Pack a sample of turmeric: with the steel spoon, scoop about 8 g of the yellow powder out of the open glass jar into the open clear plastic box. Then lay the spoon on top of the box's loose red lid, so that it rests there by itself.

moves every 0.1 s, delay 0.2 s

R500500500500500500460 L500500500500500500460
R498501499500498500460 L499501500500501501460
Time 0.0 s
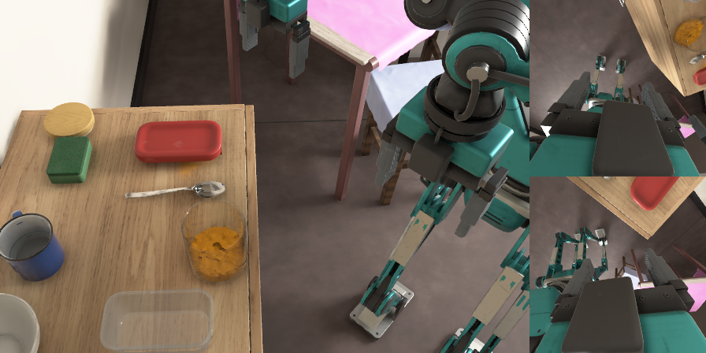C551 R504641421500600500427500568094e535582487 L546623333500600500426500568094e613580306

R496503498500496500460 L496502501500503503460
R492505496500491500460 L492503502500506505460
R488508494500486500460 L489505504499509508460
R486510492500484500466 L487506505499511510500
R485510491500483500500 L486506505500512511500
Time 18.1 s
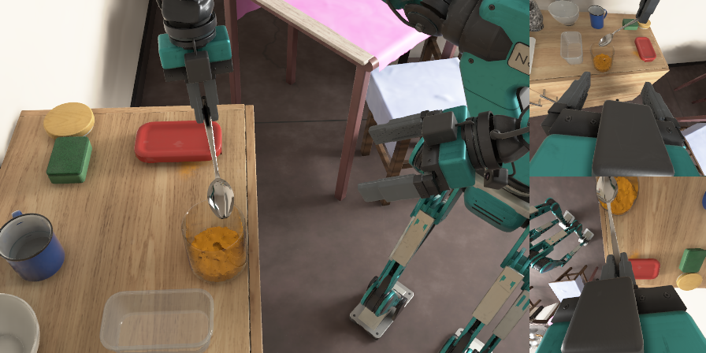C551 R479643389506599486401503485012e507593463 L535636359418553522526500597093e621617287

R507501497505513502500
R505501498503508502500
R502500498502505501500
R501500499
hold
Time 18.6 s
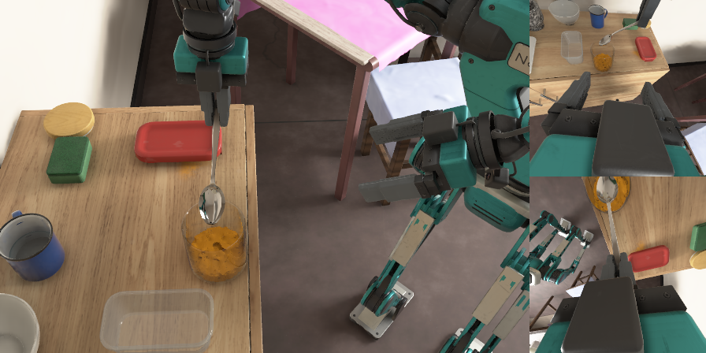C551 R483644388499600494400500507012e508588460 L535636359418553522526500597093e621617287

hold
R500503499502500500500
R500506497504500499500
R500510495508501498500
R501514494511501497500
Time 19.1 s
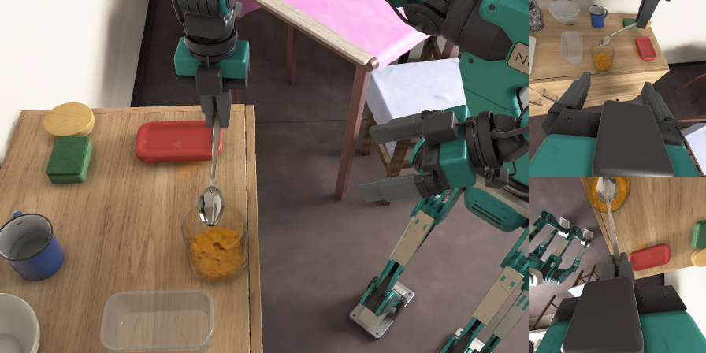C551 R483645387500600497400500509012e508587459 L535636359418553522526500597093e621617287

R501516492511501498500
R500517492510501498500
R499517493509500498500
R499516494508500499500
R500514493507500500500
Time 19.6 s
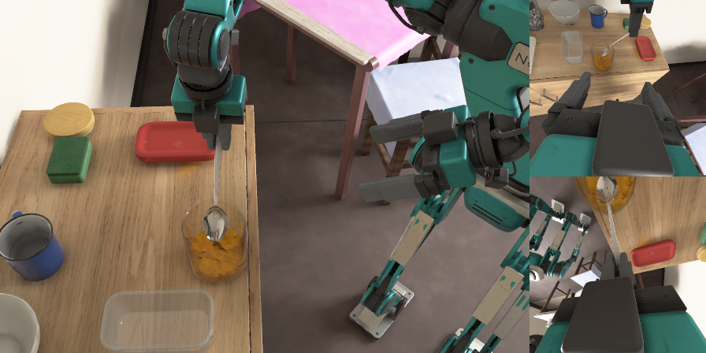C551 R483653383504598517401503511012e506583443 L535636359418553522526500597093e621617287

R500512493506500500500
R499510492504500500500
R499509492503500500500
R499508493501500500500
R499508494498500500500
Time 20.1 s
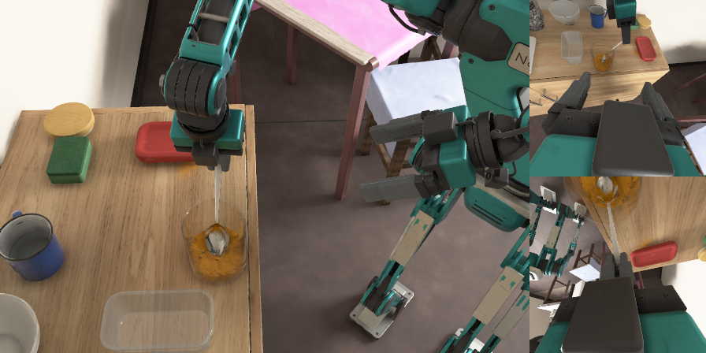C551 R483660379505596528401502511012e505584430 L535636359418553522526500597093e621617287

R500508496495500500500
R500508497494500500500
R500506497493500501500
R500505497493500501500
R500504499493500500500
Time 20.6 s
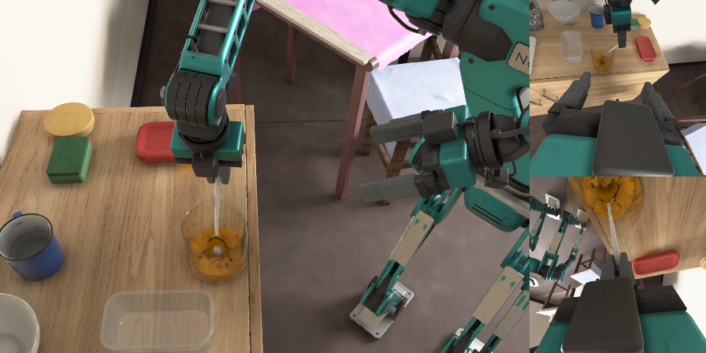C551 R482665376505597522401503511012e503586429 L535636359418553522526500597093e621617287

R499502501493500500500
R500500504492500501500
R501498507491500501500
R501498508491500501500
R500499508490500501500
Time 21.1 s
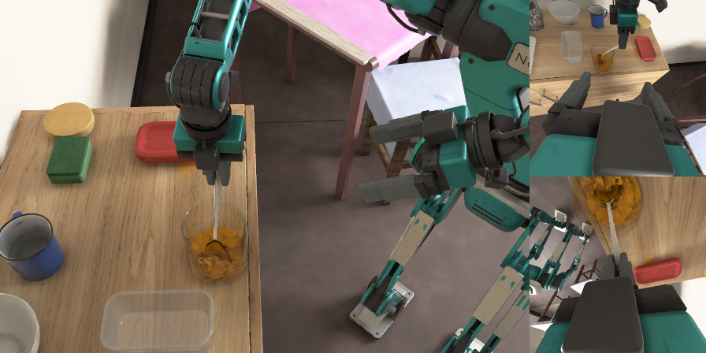C551 R482666377504600507401503511012e503588438 L535636359418553522526500597093e621617287

R500501509488500501500
R501502510487500501500
R501503510485500501500
R501504509484500501500
R501505508484500501500
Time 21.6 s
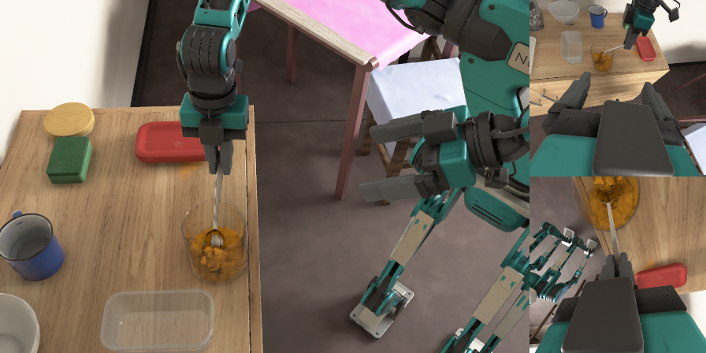C551 R483666382501599485401503510012e504594456 L535636359418553522526500597093e621617287

R501506507483500501500
R500505506484500501500
R500503504485500502500
R499501504486499501500
R498500505486497501500
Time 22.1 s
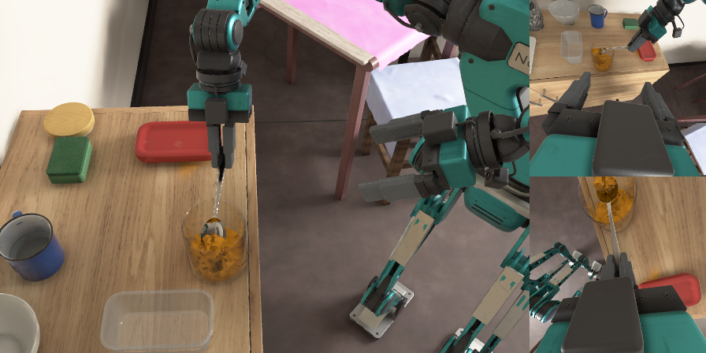C551 R483669386499589455400503509012e511616478 L535636359418553522526500597093e621617287

R496500505486497501500
R496500504488497501500
R497499503491497500500e510516505
R498499502494498500500
R499500501497499500500
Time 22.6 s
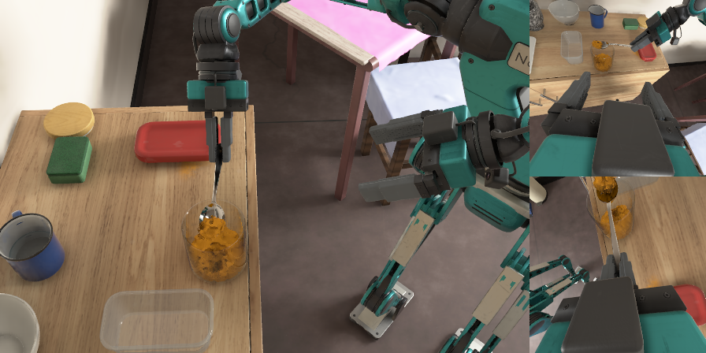C551 R482669389501575434400503503012e520639486 L535636359418553522526500597093e621617287

hold
hold
hold
hold
hold
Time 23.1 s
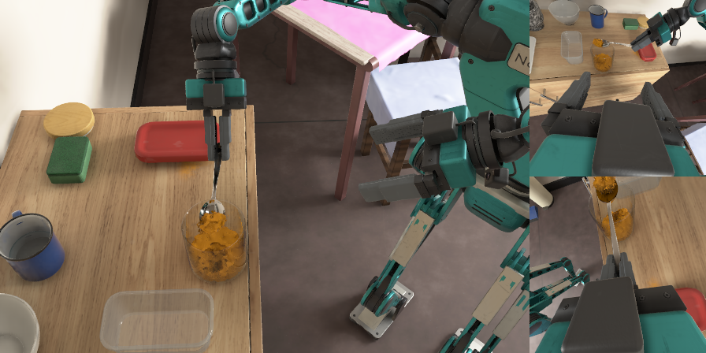C551 R481669389502573431400503501012e522641487 L535636359418553522526500597093e621617287

R496500496499499500500
R491500490
R486500483499497500500
R482500478498496500500
R479499479e475426475
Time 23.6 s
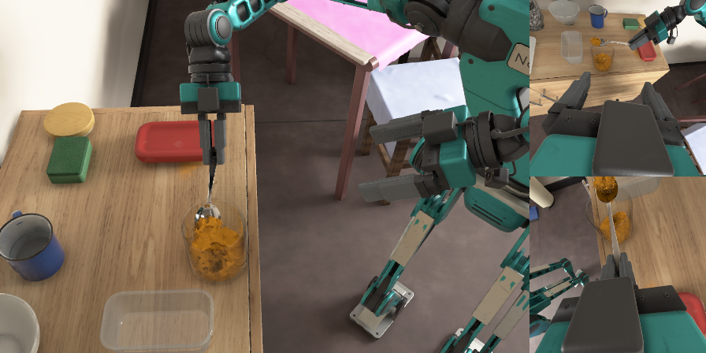C551 R479669386503572431400504499012e519638485 L535636359418553522526500597093e621617287

R476499480500499501500e478435466
R477500477501498501500
R478501475503498500500
R479499475505499500500
R481499475507500501500
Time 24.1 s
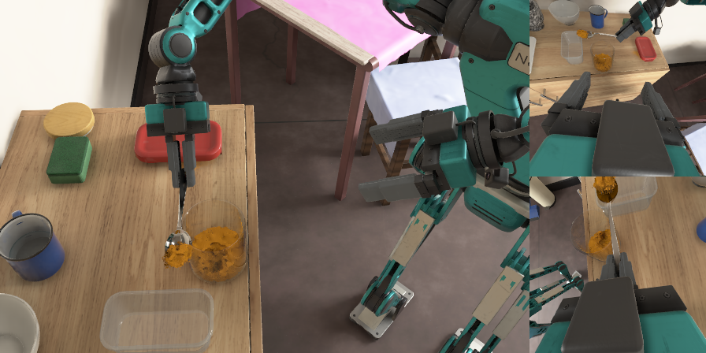C551 R467669374506572431400503494012e506607470 L535636359418553522526500597093e621617287

R482499476509500501500
R483500479509499502500
R486500483510499505500
R490500489511498508500
R492499493511497511500
